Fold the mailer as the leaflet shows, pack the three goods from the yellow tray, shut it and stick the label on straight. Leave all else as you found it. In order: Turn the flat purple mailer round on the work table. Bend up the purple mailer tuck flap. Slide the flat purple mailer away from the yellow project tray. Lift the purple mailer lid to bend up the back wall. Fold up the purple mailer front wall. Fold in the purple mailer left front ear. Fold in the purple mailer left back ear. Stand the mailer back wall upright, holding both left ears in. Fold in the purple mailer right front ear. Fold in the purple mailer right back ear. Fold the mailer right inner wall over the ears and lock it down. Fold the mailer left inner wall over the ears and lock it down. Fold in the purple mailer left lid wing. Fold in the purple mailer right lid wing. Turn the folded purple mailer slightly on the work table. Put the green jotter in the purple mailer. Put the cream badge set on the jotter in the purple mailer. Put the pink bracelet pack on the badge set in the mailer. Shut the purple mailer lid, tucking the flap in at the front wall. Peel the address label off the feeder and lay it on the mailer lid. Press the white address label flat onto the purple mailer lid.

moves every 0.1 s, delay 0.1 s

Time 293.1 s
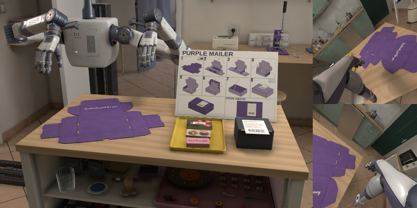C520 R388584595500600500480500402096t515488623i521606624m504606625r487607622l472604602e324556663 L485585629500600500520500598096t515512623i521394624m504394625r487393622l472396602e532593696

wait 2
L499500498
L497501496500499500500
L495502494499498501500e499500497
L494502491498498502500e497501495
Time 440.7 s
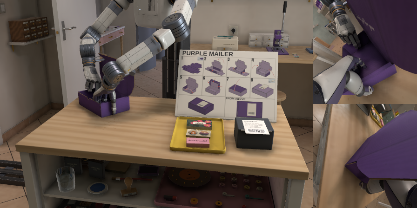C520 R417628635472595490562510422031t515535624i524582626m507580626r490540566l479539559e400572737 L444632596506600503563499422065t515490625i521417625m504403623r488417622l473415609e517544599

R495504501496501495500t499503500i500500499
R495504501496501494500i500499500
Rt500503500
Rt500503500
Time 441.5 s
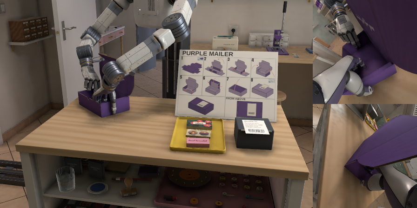C520 R416628636480596483562499422026t515542624i524584625m506582626r490540566l479539559e400573741 L444632596506600503563498422065t515490625i521417625m504403623r488417622l473415609e517544599

R497504498505500500500t501505497i499490500m500490499l500500499
R497504497509500501500t500489501i500489500m500490500r500499500
R497504496513501501500t499479502i500488500m500490500r500500501l500500501
R497505496515501502500t499479502i500489500m500491500
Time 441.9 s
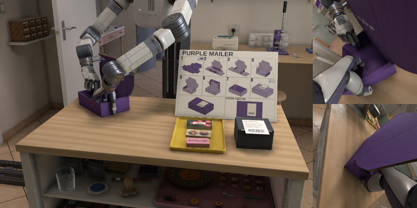C520 R417627635479597492562507422025t516537623i524578626m506577626r490540565l478539558e400571736 L444632596506600503563498422065t515490625i521417625m504403623r488417622l473415609e517544599

R497507497516501503500t499487501i500489499m500491499r500500501
R496510498515501504500i499488498m500491499
R495513500514502503500i499488498m500491499
R494515501512502502500i499489498m500491499
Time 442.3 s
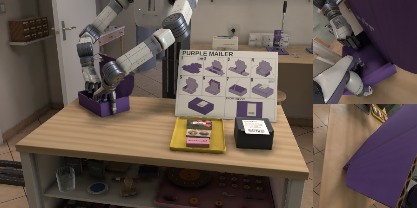C520 R418627633475597507561522424034t515524624i524573626m506573626r490540566l478539559e401569727 L444632596506600503563498422065t515490625i521417625m504403623r488417622l473415609e517544599

R493515503509501501500i500490499m500491499
hold
Rm500493499
hold
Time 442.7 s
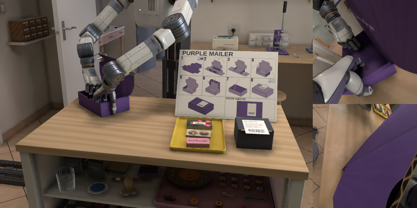C520 R419628632475596514560527425030t515524624i524569625m506570625r490540566l478539559e403567722 L444632596506600503563499422065t515490625i521417625m503403623r488417622l473415609e517544599

Rt500504500i500496499m500496499
R491513508i500499500m500498500
Rt500504500i499500500m500499500
R490513508t500504500i500501500m500499500
R490513508t500504500m500499500
R490512508t500504500i501500500m500499500
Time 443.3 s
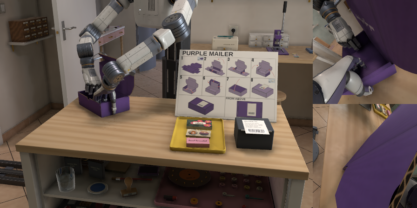C520 R418628633475596514560527425029t515529624i524573625m506574626r490540566l478539559e403567722 L444632596506600503563498422065t515490625i521417625m503403623r488417622l473415609e517544599

R491512508t500503500i500500501m500499500
R491512507t500503500i499500500m500499499
R491512507t500503500i500499500m500499500
R491512507t500503500i500499500m500499500
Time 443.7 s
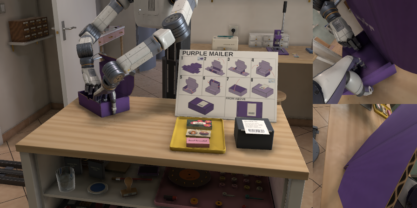C520 R418628634474595514560528425029t515534624i524578626m506578625r490541566l478539559e402567723 L444632596506600503563499422065t515490625i521417625m503403623r488417622l473415609e517544599

Rt500503500i500499500m500499500
R491512507t500503500i500499500m500499500
Rt500503500i500499500m500499500
R491511507t500503500i500499500m500499500
Rt500503500
Rt500499500i500499500m500499500
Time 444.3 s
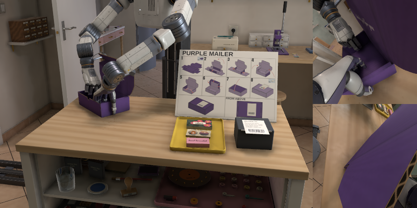C520 R418628634473595515561529426026t515539625i524581625m506580625r490542565l478539559e402567722 L444632596506600503563499422065t515490625i521417625m503403623r488417622l473415609e517544599

Rt500505498i500496500m500496500r500499500
R491511507501502499500t500504498i500496500m500497500l501500499
R492509506495501498500t500502500i500499500m500499500r500499500l500500499e495504517
R494507505488501497500t500498501i500501500m500501500r500500501l499500500e493508528
R495505504484500496500t500498501i500502500m500503500l500500501
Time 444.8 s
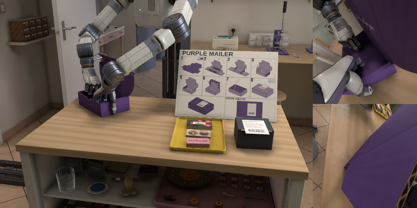C520 R418628634474596507561522424027t515538625i524581625m506580625r490543566l478539558e401568727 L444632596506600503562499422065t515490625i521417625m504403623r488417622l473415609e517544599

R496503503483500495500t500499500m500502500
R497503500494501497500
R499504496506501500500
R499506494513501502500r500499500 Lt501491499i500502500
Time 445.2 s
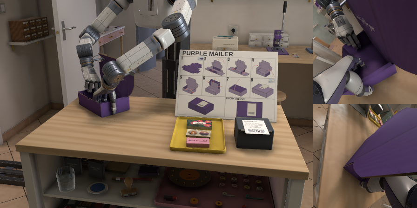C520 R417628634477597498562513422031t515537625i524584625m506582625r490542565l478539559e400570731 L444632596506600503563498422065t515491625i521418625m504403623r488417622l473415609e517544599

R500507494513501502500r500499501
R499509495512502502500
R499511496510502501500 Lt500492500
R498509497507501500500r500500502 Lt500493500i500501500
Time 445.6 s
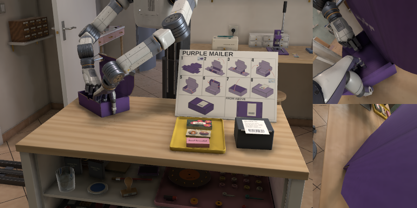C520 R418629633474595514559527424032t515535625i524582625m506582625r490541565l478539559e402567722 L444632596506600503563498422065t515490624i521417625m503403623r488417622l473415609e517544599

Ri500499500 Lt500495500i500500501m501506502
Rt500503499m500498500
Ri500500501
Rt500502499m500495500r500499500
Rt500507497i500497500m500497499
R496509501t502522491i499490499m500491498r500499498l501500498
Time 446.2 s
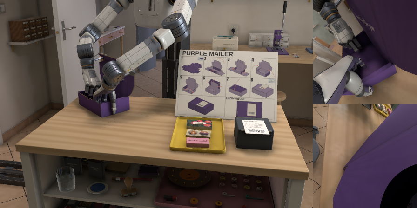C520 R418629633475595516560528425032t515534625i523581625m506580626r490541566l478539559e403567721 L444632596506600503563498422065t515491624i521418625m504403623r488417622l473415609e517544599

Rt504535483i499483497m500485495r500500497
R496508501t505538480i499481497m499484495l501500497
R496507502i499485498r500500497
R495507502r500500497l501500497
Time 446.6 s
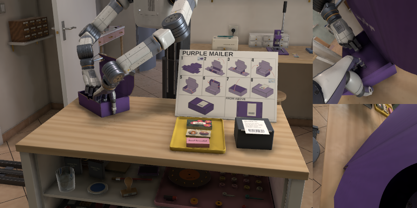C520 R418629633474595516560529425022t515538624i523575624m506575624r490542564l479539557e403567721 L444632596506600503563498422065t515491624i521418625m504403623r488417622l473415609e517544599

R495506502m500489497r500501498
Rr500501498l500500498
R496506502t505533482l500500498
Rr500499499l500500498
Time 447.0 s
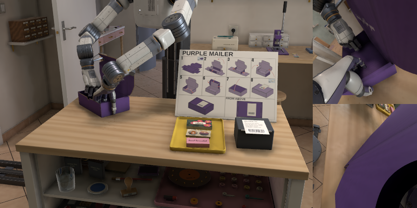C520 R417630634473595517560531426016t515541623i523572625m506571623r489547561l479539554e403567721 L444632596506600503563498422065t515491624i521417625m504403623r488417622l473415609e517544599

R496506501r500499499l500501498
Rt504531483i499489497
hold
Rl500501499
hold
Rm500492498
R496506501498501498500t503526487i499492498m500493498
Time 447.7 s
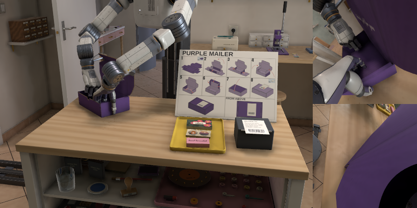C520 R417630634472594517560531426015t515541623i523572624m506571623r489548561l479541551e402567721 L444632596506600503563498422066t515491624i521417625m504403623r488417622l473415609e517544599

R496504502492501497500t501510496i500497499m500498499r500499500
R496502502486500496500t500499500i500501500m500501500r500500501
R497500503482500495500t500499500i500503501m500503501r500500499
R497499503482500495500m500503501r500499499
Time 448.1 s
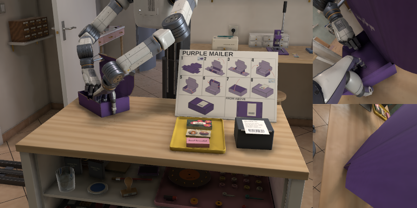C520 R418629634476597502562517423020t516537624i523573625m506572623r489549563l479541551e401570729 L444632596506600503563499422065t515491624i521417625m504403623r488417622l473415609e517544599

R497500501492501497500m500501500r500499499
R498503498505501500500i500498499r500499499
R499504494512501502500m500499499
R499506494513501502500m500499499 Lt501493500
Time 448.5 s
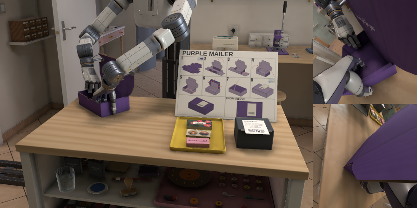C520 R418628634476597503561518423020t516538623i523574625m506573623r489548562l479541551e401569729 L444632596507600503563498422065t515491624i521418625m504404623r488417622l473415609e517544599

R499508494512501502500m500499500
R499509495510502501500i500499500
R499507496506501500500t500502499i500498500
hold
